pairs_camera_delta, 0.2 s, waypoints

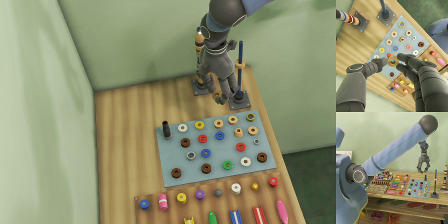R 148 -61 1274, 10 60 79, 68 54 -50, 21, tips 0 -22 175, 15 22 177, -15 22 177. Base. Camera 1220, -11 -59 -80

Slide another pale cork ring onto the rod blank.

position x=+17 y=-53 z=-12 rotation rx=+0.4 ry=-1.6 rz=-3.3 grip=-15 thumb thumb_x=+0 thumb_y=+11 thumb_z=-4 index index_x=+0 index_y=-8 index_z=-3 middle middle_x=+0 middle_y=-10 middle_z=-3 | base forward=+0 left=+0 turn_left=+0.0
